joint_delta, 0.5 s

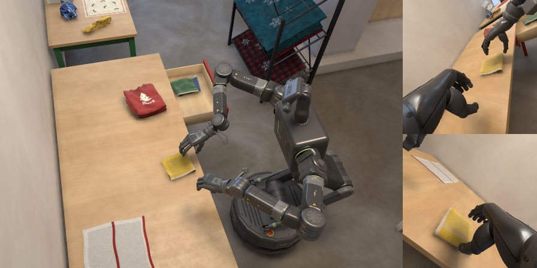R joints 107 37 -103 118 33 -64 85, 563 -59 872, 34 9 -94, 91 24 35, 70, tips 15 5 125, 21 89 125, 4 89 125, -13 90 122, -27 89 109. L joints 132 63 -119 115 97 -34 8, 525 186 933, 18 -17 -97, -71 66 -24, 40, tips 15 -20 124, 21 -74 125, 4 -74 125, -13 -75 122, -28 -76 109. Torso joints 173. Base. Camera 796 984 2383, -16 -60 -78, -98 19 6

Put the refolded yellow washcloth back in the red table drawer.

R446505487524425474541510t500495500i500504500m500504500r500504500l499507498 L500500500500500500500501t500500500i500500500m500500500r500500500l500500500 B500500500
